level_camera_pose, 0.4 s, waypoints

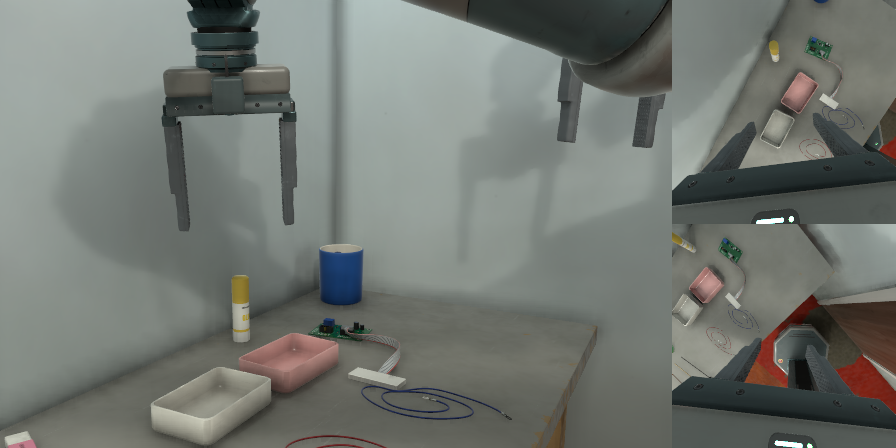R 308 20 739, -7 100 0, 99 7 14, 83. L -113 113 724, 2 99 16, 99 -4 15, 106. Camera 329, 0 17 99, 100 0 0
R577505435493600500599507514083 L472528431502599516599496515106

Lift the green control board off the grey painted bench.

R539509454477597504596523487030 L486531456512586549599494487106
